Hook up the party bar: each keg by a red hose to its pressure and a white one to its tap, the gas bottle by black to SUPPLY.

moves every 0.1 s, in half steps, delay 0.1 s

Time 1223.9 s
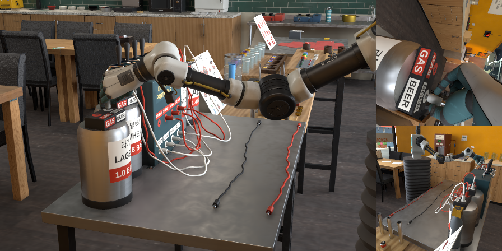C517 R440585581453560565420502439009t516530624i518564626m507544565r490542557l478541552e556578563

R503468505482500512500i498500500m499500506l501498503
R504478502487500509500m500500502r500500502l501499503
Rm500500502r500500502l501499503
Rm500500502r500500502
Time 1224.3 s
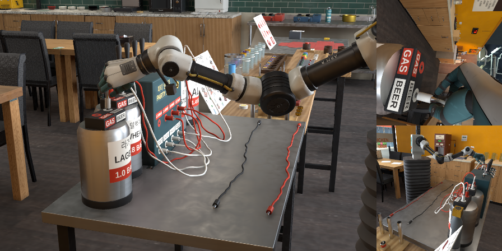C517 R440580582448564557421490440009t515530624i515564626m506543572r490542561l479539556e558577567

Rr500500502l500500502
Rr500500502
R503496501l500500502
R502498503t500502500i500496500r500498503
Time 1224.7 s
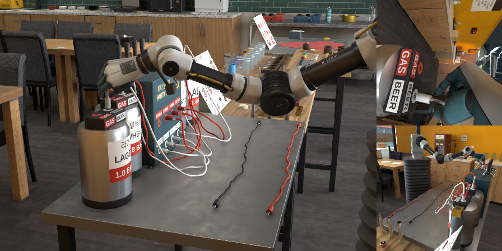C517 R440581582448564557421490440009t515530624i515564626m506543574r490542564l478539559e557577567

R502498503t500504500i501494500
Rt500504500i501494500
Rt500504500i501494500
Rt499504500i500494500
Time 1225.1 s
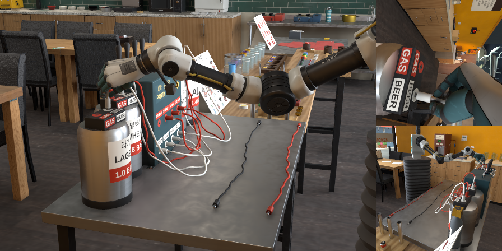C517 R439581582448564558421490440001t515534624i516557626m506543574r490540566l478539560e557577567

Rt499504500i500494499
Rt500502499r500500499
Rt501509497i502490496m500500498r500500498l501500498
Rt501511497i502488496m500500497r500500497
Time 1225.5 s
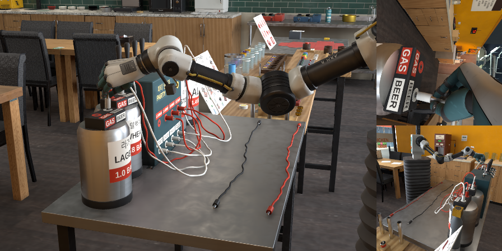C517 R439581582448564558421490440000t515535624i516554626m506543573r490540566l478539559e557577567

R503496498m500500497r500500497l501501497
R502498496t501511497m500500497r500500497
R501500494i502489496m500500497r500500497l501501497
Ri502488496m500500497r500500497
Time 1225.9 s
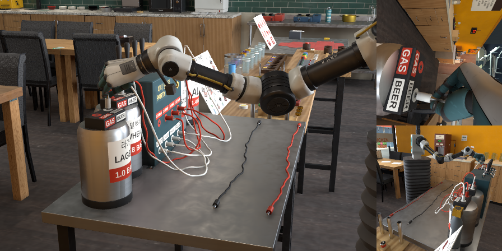C517 R439581582448563558421490440000t515536624i516553626m506544569r490540562l479540556e557577566

R503506498t501513496i502486495m500500497r500500497l500500498
R504516502t502515495i503485494m500500497r500501497l500500498
R505524504t502517494i503483493m500500497l500500498
R505530504499500498500t503518494i503481492m500500497r500501498l500501498
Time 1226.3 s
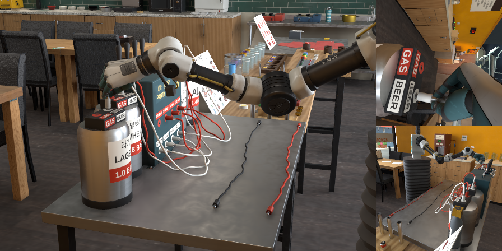C517 R439582582447563558421489440000t513537624i517552626m506544565r490541559l479540553e558578567

R505536504i503482492m500501498r500501498l500501498
R503542505m500501498
R503546505m500501499r500501499l500501499
hold
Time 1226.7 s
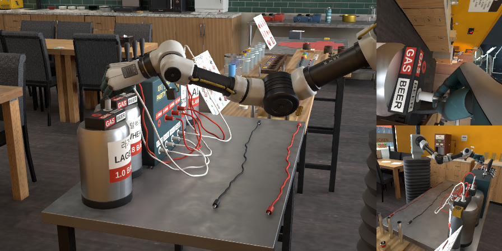C517 R439583583446562557421488440000t512541623i516555626m506545563r490542557l478541551e559578567

hold
Rr500501499
hold
hold
R503526501
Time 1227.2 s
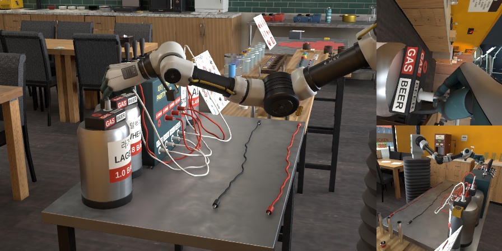C517 R439583583446562557421487440000t512541623i516555626m506545563r490543556l478542551e559579568

R503516501
R503506501
R502498499
R503496498t504510496i503484494m500500501r500500501l500499501
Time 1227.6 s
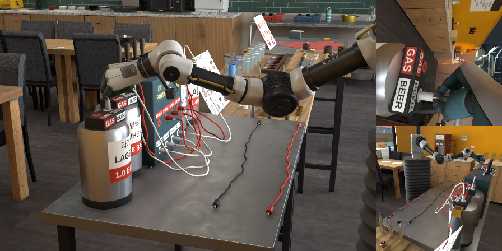C517 R439583583448563557421489440000t512541623i516554626m506545563r490543556l478542551e558578567

R506496498t503501499i501496498m500498504r500499504l500500503
R506496498t502492501i499507500m500499509r500498508l501498507
Rt502490501i498510499m500499509r500499505l501498507
Rt502489501i498511499
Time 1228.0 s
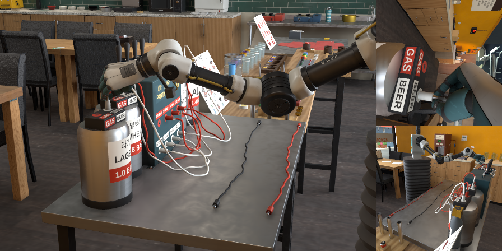C517 R439583583448564557421490440002t514534624i516559625m506543571r490541562l479540557e558578567

Rt501495501i499507500r500500502
Ri500502500m500500501l500500501
Rt500499500i500501501m500500501
R512490489r500500502
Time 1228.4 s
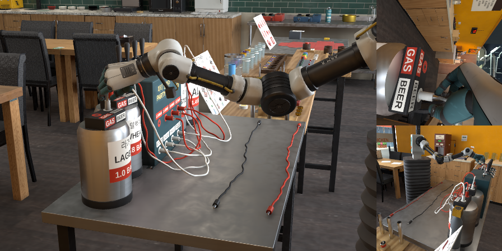C517 R439583583448564557421490440010t515529625i515565625m506543574r490541564l478539559e558578567

R522480476
R538474455491502501500r500499501
R551472439481504503500
R564488430471508503500
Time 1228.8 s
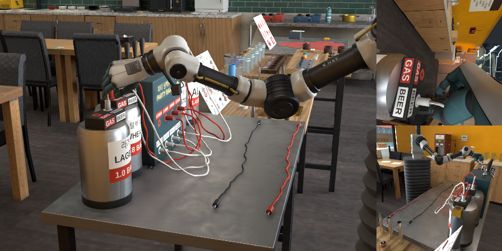C517 R446579574448567554420485442012t515528624i515566626m506543574r490540566l478539559e562581570

R573514429463510498500
R576538430459510494500
R577554431458510492500
R575562433457510490500
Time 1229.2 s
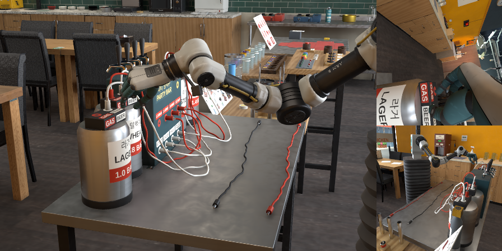C517 R462587558453581536416472454012t515528624i515566626m506543574r490540566l478539559e572588576

R573564436459510489500
R570562443461510488500
R564556452465510487500
R551544461472508490500
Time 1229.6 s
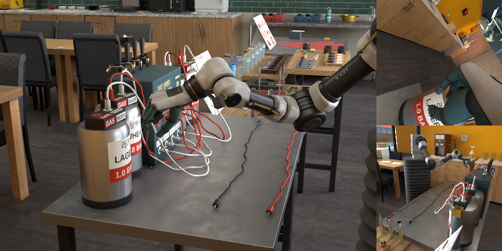C517 R477601546462591515410468469012t515528624i515566626m506543574r490540566l478539559e583594579

R535530474481504493500
R519514485489502495500
hold
hold
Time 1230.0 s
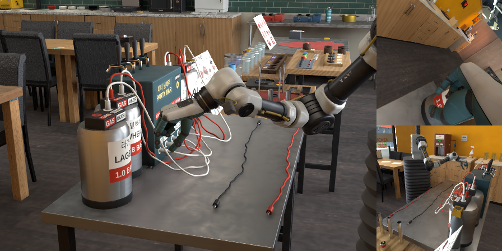C517 R482605542466594507409469475012t515528624i515566626m506543574r490540566l478539559e587596580

R502496499
hold
B498498500
B495494500
B490489500
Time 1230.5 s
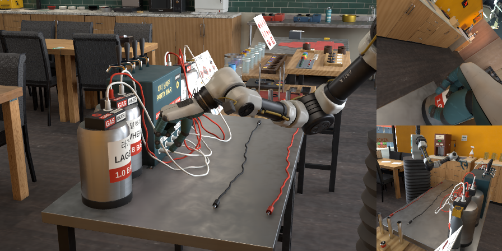C517 R482605542466594507409469474012t515528624i515566626m506543574r490540566l478539559e587596581

R502498503498500501500 B485484500
B480479500
B477475500
R504496499 B474472500
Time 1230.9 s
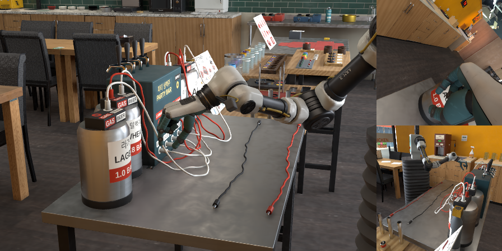C517 R485606552466594506409468475012t515528624i515566626m506543574r490540566l478539559e591595593

B472470501
B471469501
B471468500
B471468500
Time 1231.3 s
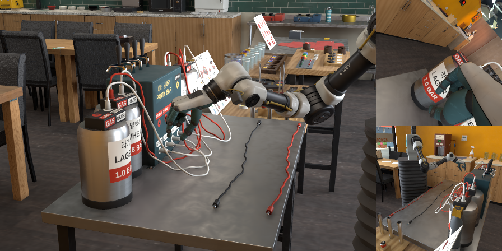C517 R490606569466594506409468474012t515528624i515566626m506543574r490540566l478539559e596596610

B472470500
B474472500
B477475500
B481479500
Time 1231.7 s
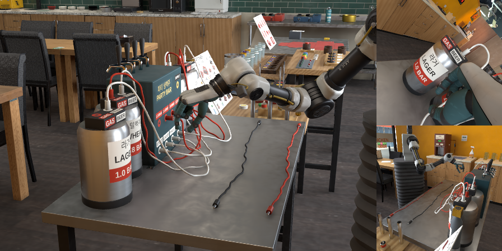C517 R495605586466594506409468474012t515528624i515566626m506543574r490540566l478539559e601596626

B485484500
B489488500
B494493501
hold
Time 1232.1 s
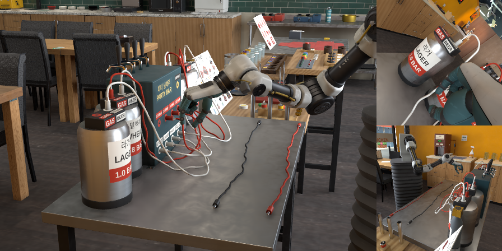C517 R498605595466594506409468474012t515528624i515566626m506543574r490540566l478539559e603596633

hold
hold
hold
hold
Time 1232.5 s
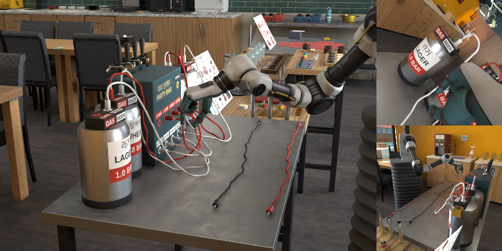C517 R497605594466594506409468474012t515528624i515566626m506543574r490540566l478539559e602596633

hold
hold
hold
hold
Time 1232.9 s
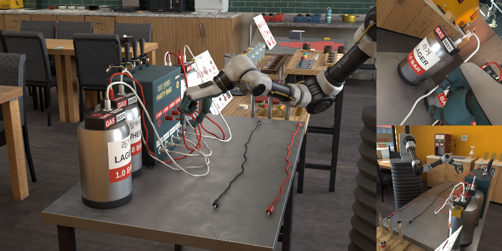C517 R497606595466594506409468474012t515528624i515566626m506543574r490540566l478539559e603596633

R510514491491504497500
R523536480479508495500
R536560468466512489500
R548576460455516487500
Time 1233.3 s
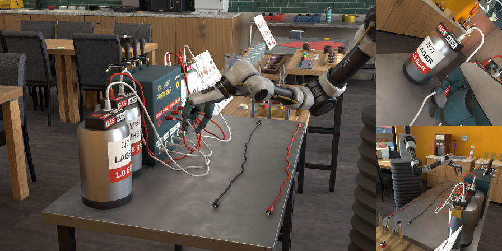C517 R502613590470595494406470484012t515528624i515566626m506543574r490540566l478539559e607599633

R553584457450518483500
R554584459449520481500
R554584462449522481500
R550582467449522481500
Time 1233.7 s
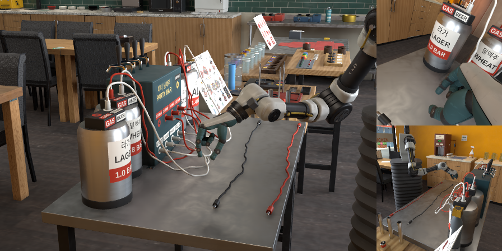C517 R513632581479590463402480508012t515528624i515566626m506543574r490540566l478539559e620605630

R543576474453524484500
R533568480460524484500
R521552488469518487500
R508532494480512492500
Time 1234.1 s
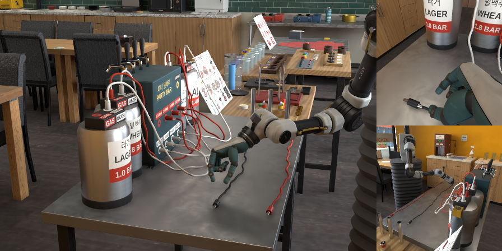C517 R520646576481578440404497527012t515528624i515566626m506543574r490540566l478539559e630609625

R503516498491506497500
hold
hold
hold
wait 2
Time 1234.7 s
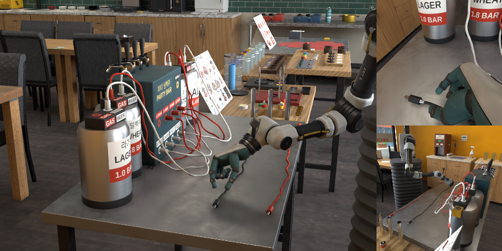C517 R521648575480575437405500530012t515528624i515566626m506543574r490540566l478539559e630609624

R499496498
hold
R499498498
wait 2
R495498479
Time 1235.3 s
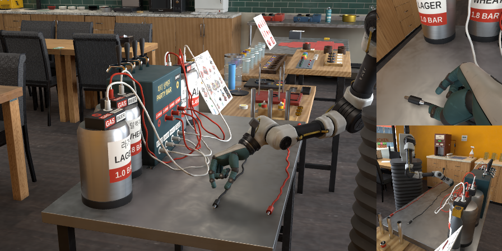C517 R520648575480575437404500530012t515528624i515566626m506543574r490540566l478539559e630609624

R490502461500502500500
R485510450
R487518448502502499500
R490522461
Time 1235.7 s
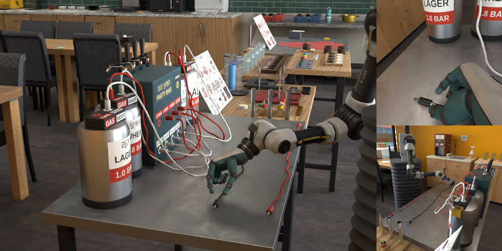C517 R518651566480576438405500531012t515528624i515566626m506543574r490540566l478539559e628613612

R494522477500502500500
R499518491
R501514494
R501506497
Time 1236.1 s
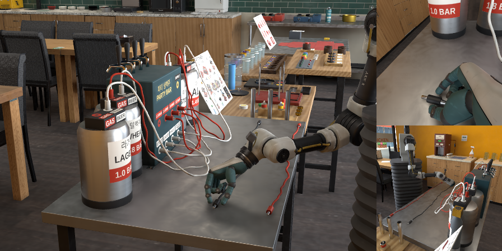C517 R517655563479576438405500532012t515528624i515566626m506543574r490540566l478539559e628615607

hold
Rt499505500i500493500
hold
Rt500505500i501492500
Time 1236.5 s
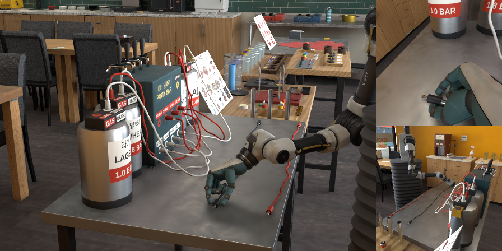C517 R517655563479575438405500532006t516531625i515561626m506543574r490540566l478539559e628615607

Rt499505500i501492500
Rt500504499i501494498
Rt500510497i502489496m500500498r500501498l501500498
Rt501516494i503484493m500500497r500500497
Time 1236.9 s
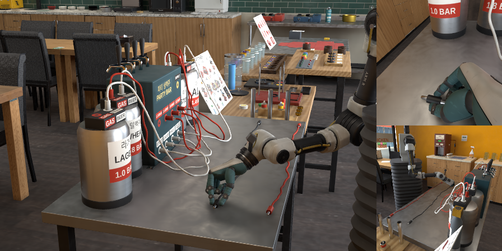C517 R517655563479575438405500532004t516532625i516558626m506543574r490540565l479539559e628615607

Rt501518494i503483493m500500497l501500497
R502498499t500519494i502482493m500500497r500500497
R500492500t500518494m500500497r500500497l500500498
R500484500t500515495i502485494m500500497l500500498
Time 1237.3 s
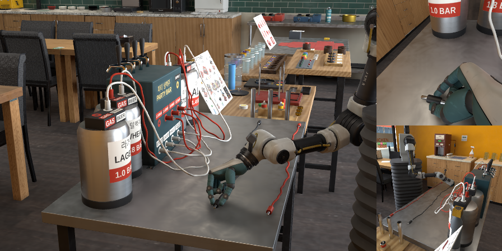C517 R517655563479576438405500532003t515533624i516558626m506544570r491540561l479539556e628615607

R502470499t501510497i502490497m500500497r500500497l500500498
R502464499t501509498i501491498m500500497l500501498
R502474499m500500497r499501498l500501498
Ri501491497m500500497l500501498
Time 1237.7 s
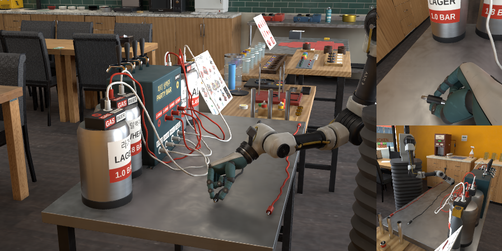C517 R517650563479576438405500532004t515532625i516558627m507544566r490540559l479540553e628614608

Rm500501498r500501499
hold
R502494499i502490497r500501499l500501499
R499474503498504501500t502511497m500500499
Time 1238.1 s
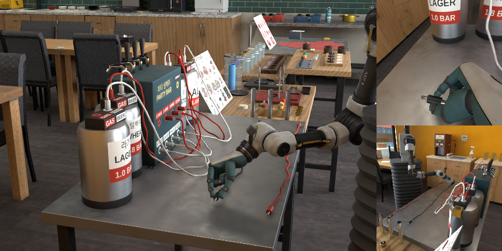C517 R517650563479576438405500532004t515532625i516558626m507545564r490541558l478541552e628614609

R497450507496510505500r499501499
R494418516492520513500r500501499
R493394529486528519500i501489496
R491380537485534524500t501511497i501488496r500501499
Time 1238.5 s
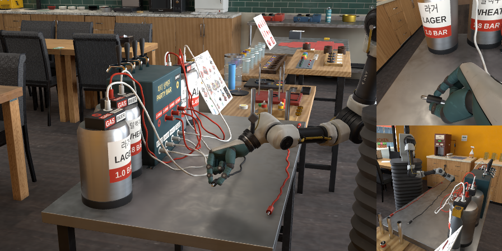C517 R515634567465569437411495544004t516532625i516558626m507545563r490542557l478542551e630613613

R492380542483536526500t502513496i502487495
R491382547485536527500t502516495i503485495
R488386554488536529500t502518494i503483494
R485388561490538531500t502519493i503481492
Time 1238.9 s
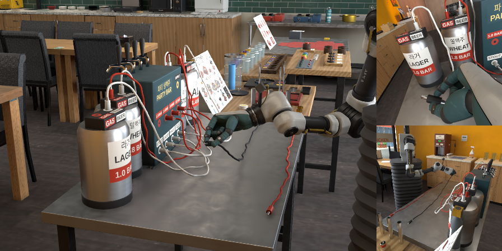C517 R512608578437553444428484567003t516533625i517558626m507545563r490543556l478542551e630611621

R486396569492538532500t502521492i503479491
R487412581496540534500
R483426593501544533500t502520493
R484444605507546532500
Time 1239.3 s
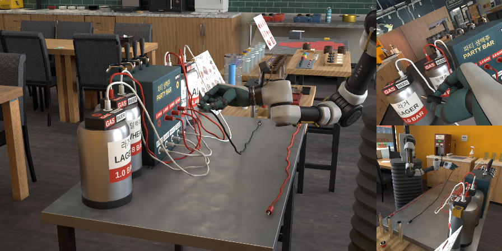C517 R508588596413533465455473585003t516533624i516558626m507545563r490543556l478542551e624604633

R484460612512546528500
R486476618517546525500
R486486623521544520500
R491494627522544514500
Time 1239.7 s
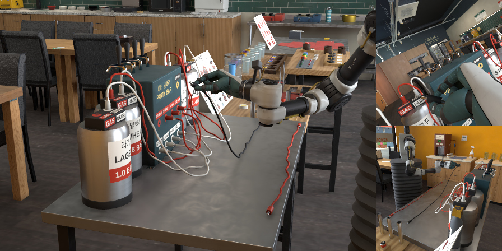C517 R504582623402518498490458590003t516533624i516557626m507545563r490543556l478542551e618594645

R496500626520544508500
R497506625520544501500
R497510625516544494500
R499516624509548484500
